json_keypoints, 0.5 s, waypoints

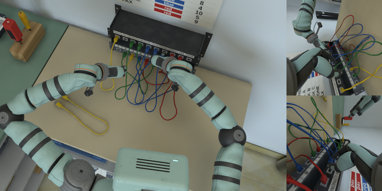R 656 124 211, 69 -1 -73, 1 100 -1, 4, tips 13 27 104, 14 50 105, 6 38 53. L 534 266 242, 63 22 -75, -34 94 0, 14, tips 13 -21 105, 13 -58 106, 6 -36 62. Base. Camera 21 11 1219, 41 11 -91, 33 -94 3
{"right": {"points": [573.8, 125.4, 298.5, 656.1, 112.1, 211.3, 656.3, 136.1, 211.2], "thumb": [13.0, 27.1, 104.0], "index": [14.2, 49.6, 104.9], "middle": [5.5, 38.0, 53.0]}, "left": {"points": [458.5, 239.2, 331.5, 528.3, 281.6, 242.1, 539.6, 249.8, 242.2], "thumb": [13.0, -20.7, 104.7], "index": [12.8, -57.6, 105.6], "middle": [5.6, -36.4, 61.6]}, "base": [0.0, 0.0, 0.000]}

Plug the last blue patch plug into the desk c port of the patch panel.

{"right": {"points": [578.4, 125.3, 291.3, 661.4, 114.4, 204.7, 661.6, 134.4, 204.7], "thumb": [13.8, 38.5, 100.0], "index": [15.5, 38.9, 100.9], "middle": [5.5, 38.0, 52.9]}, "left": {"points": [457.5, 238.5, 332.1, 527.5, 280.9, 242.7, 538.8, 249.1, 242.9], "thumb": [13.5, -21.2, 105.0], "index": [13.1, -56.6, 105.5], "middle": [5.6, -36.2, 61.1]}, "base": [0.1, 0.0, 0.000]}
